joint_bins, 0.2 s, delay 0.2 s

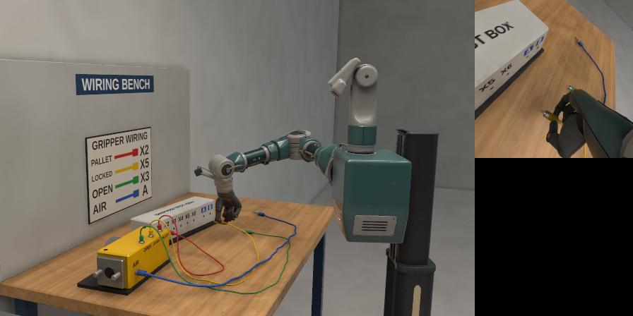R joints 106 73 -115 108 -97 93 -29, 451 -365 60, 17 32 -93, -42 -83 -36, 0, tips 17 37 105, 19 58 107, 7 45 63, -10 43 56, -22 41 51. Torso joints 636. Base. Camera 321 1263 575, 5 -99 -16, -100 -5 1

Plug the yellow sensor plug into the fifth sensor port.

118 118 130 102 136 114 116 1 128 128 128 128 128 128 128 128 128 128 128 128 128 128 128 128 128 128 128
